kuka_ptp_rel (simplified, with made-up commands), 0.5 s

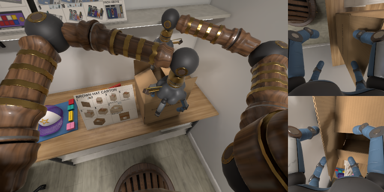R joints 50 92 -81 105 81 -87 -83, 754 -236 422, 30 3 -96, -71 67 -20, 129, tips 0 -74 179, 75 0 179, 0 75 179, -66 8 179. L joints 0 105 -91 119 92 -87 -15, 423 -188 402, 20 -2 -98, 67 73 12, 130, tips 0 75 179, 75 0 179, 0 -75 179, -83 8 179. Torso joints 416. Base. Camera 112 -17 874, 61 -11 -78, -18 -98 0

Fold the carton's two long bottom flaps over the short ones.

R: PTP_REL {A1 -1.58, A2 0.25, A3 0.24, A4 -3.25, A5 0.16, A6 0.02, A7 -1.68}
R: GRIP(129.4)
R: SET_ring({ring_x -6.3, ring_y -6.2, ring_z 0.1})
L: PTP_REL {A1 0.62, A2 1.52, A3 1.43, A4 -0.94, A5 2.00, A6 -0.50, A7 -1.51}
L: GRIP(130.2)
L: SET_ring({ring_x 3.2, ring_y -2.8, ring_z -0.6})
